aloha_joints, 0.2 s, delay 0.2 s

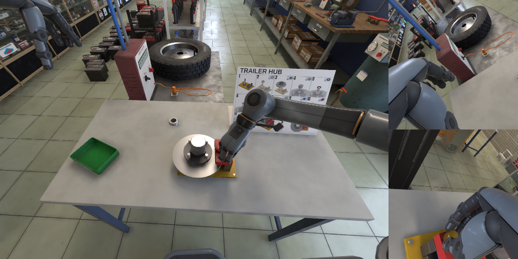R joints 60 67 -77 93 -57 73 76, 438 -149 965, 1 1 -100, -64 77 1, 9, tips 17 35 123, 25 60 124, 6 61 124, -13 40 59. L joints 50 81 -10 120 81 -98 45, 529 295 1316, 0 0 -100, -100 0 0, 96, tips 17 13 122, 29 -106 123, 6 -107 125, -18 -107 121. Torso joints 728. Head -2 49. Camera 129 -4 1480, 66 -2 -75, -4 -100 0
[0.871, 1.419, -0.166, 2.089, 1.409, -1.703, 0.778, 1.00, 0.017, 0.013, 0.122, 0.029, -0.106, 0.123, 0.006, -0.107, 0.125, -0.018, -0.107, 0.121, 1.042, 1.175, -1.341, 1.630, -0.998, 1.281, 1.334, 0.09, 0.017, 0.035, 0.123, 0.025, 0.060, 0.124, 0.006, 0.061, 0.124, -0.013, 0.040, 0.059, 0.728, -0.038, 0.851]

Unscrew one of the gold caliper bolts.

[0.873, 1.420, -0.164, 2.087, 1.412, -1.705, 0.777, 1.00, 0.017, 0.013, 0.122, 0.029, -0.106, 0.123, 0.006, -0.107, 0.125, -0.018, -0.107, 0.121, 1.228, 0.920, -1.456, 1.455, -1.187, 1.713, 0.719, 0.00, 0.026, 0.085, 0.087, 0.023, 0.033, 0.110, 0.006, 0.033, 0.107, -0.013, 0.041, 0.058, 0.726, -0.037, 0.850]
